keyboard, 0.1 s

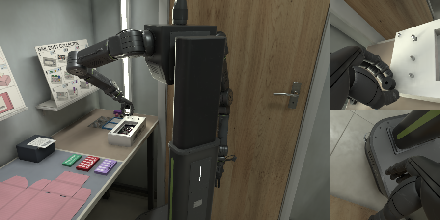R 343 889 1196, 29 82 49, -43 57 -70, 81, tips 13 -10 103, 18 89 104, 3 90 105, -11 90 102, -24 88 86. L -219 564 1376, -2 100 -1, -91 -2 -42, 21, tips 15 -23 104, 21 -56 105, 5 -57 105, -8 -35 48, -19 -35 43. Base. Camera 1400, 1 36 93, 100 -2 0

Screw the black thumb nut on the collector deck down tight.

L> q5 z2 little -1 -1 -1
